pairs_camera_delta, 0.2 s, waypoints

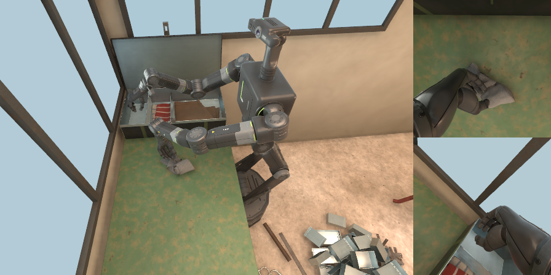R -396 -163 1267, -7 65 76, -95 19 -25, 17, tips 15 31 124, 21 63 125, 4 63 125, -13 63 122, -27 65 110. L -187 104 1280, 57 81 16, 48 -16 -86, 23, tips 15 -28 124, 21 -66 125, 4 -66 125, -12 -66 122, -28 -68 109. Base. Camera 1933, 0 -64 -77

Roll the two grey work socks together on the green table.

R: position x=+0 y=-1 z=+1 grip=-1 thumb thumb_x=+0 thumb_y=+0 thumb_z=+0 index index_x=+0 index_y=+0 index_z=+0 middle middle_x=+0 middle_y=+1 middle_z=+0 ring ring_x=+0 ring_y=+0 ring_z=+0 little little_x=+0 little_y=+0 little_z=+0 | L: position x=+2 y=-1 z=-3 rotation rx=+2.4 ry=-1.6 rz=+2.0 grip=+4 thumb thumb_x=+0 thumb_y=+3 thumb_z=+0 index index_x=+0 index_y=-3 index_z=+0 middle middle_x=+0 middle_y=-3 middle_z=+0 ring ring_x=+0 ring_y=-3 ring_z=+0 little little_x=+0 little_y=-3 little_z=+0 | base forward=+0 left=+0 turn_left=+0.0
